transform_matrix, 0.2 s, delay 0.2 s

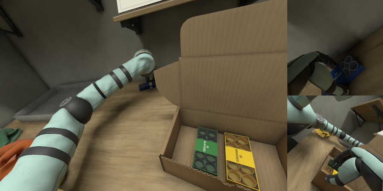R 434 -146 940, -21 25 -95, 4 97 25, 26, tips 12 20 105, 18 59 105, 3 59 105. L 785 338 817, 9 7 -99, -81 -58 -12, 60, tips 13 -3 105, 18 -76 106, 3 -77 105. Base. Head 31 12. Camera 314 47 1127, 66 50 -56, 46 -86 -22
right matrix: -0.978 0.043 -0.205 0.434 -0.010 0.967 0.253 -0.146 0.209 0.250 -0.945 0.940; gripper: 0.026; thumb: 0.012 0.020 0.105; index: 0.018 0.059 0.105; middle: 0.003 0.059 0.105
left matrix: 0.583 -0.808 0.090 0.785 -0.813 -0.578 0.074 0.338 -0.007 -0.117 -0.993 0.817; gripper: 0.060; thumb: 0.013 -0.003 0.105; index: 0.018 -0.076 0.106; middle: 0.003 -0.077 0.105
base: 0.000 0.000 0.000
head: 0.533 0.216

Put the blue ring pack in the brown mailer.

right matrix: -0.978 0.043 -0.205 0.434 -0.011 0.967 0.254 -0.146 0.210 0.251 -0.945 0.940; thumb: 0.012 0.020 0.104
left matrix: 0.582 -0.808 0.091 0.784 -0.813 -0.578 0.073 0.337 -0.007 -0.117 -0.993 0.813; gripper: 0.064; thumb: 0.012 0.000 0.105; index: 0.017 -0.077 0.105
head: 0.532 0.217
